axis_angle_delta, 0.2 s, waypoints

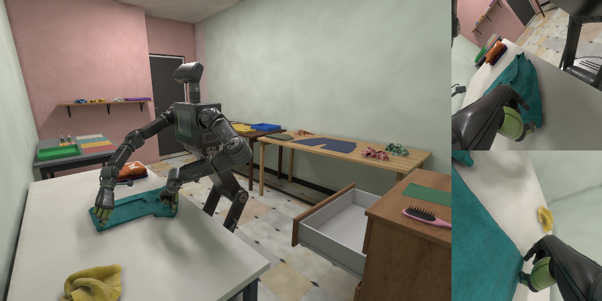R 589 125 814, 46 0 -89, 1 100 0, 13, tips 15 27 124, 15 66 125, 7 44 74, -10 40 66, -21 39 59. L 298 218 817, 9 0 -100, 12 99 1, 13, tips 15 -27 124, 15 -66 126, 6 -44 75, -10 -40 66, -21 -39 60. Base. Camera 642 1142 1370, -57 -78 -27, -81 59 -2

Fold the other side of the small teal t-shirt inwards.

right position: 0.0 -0.1 -0.1; gripper: 1.3; thumb: 0.0 0.0 0.0; index: 0.0 0.0 0.0; middle: 0.0 0.0 -0.1; ring: 0.0 0.0 0.0; little: 0.0 0.0 -0.1
left position: 0.0 0.0 0.0; rotation: 0.07 -0.41 0.91 0.1; gripper: 1.3; thumb: 0.0 0.0 0.0; index: 0.0 0.0 0.0; middle: 0.0 0.0 0.0; ring: 0.0 0.0 0.0; little: 0.0 0.0 0.0
base: 0.0 0.0 0.0
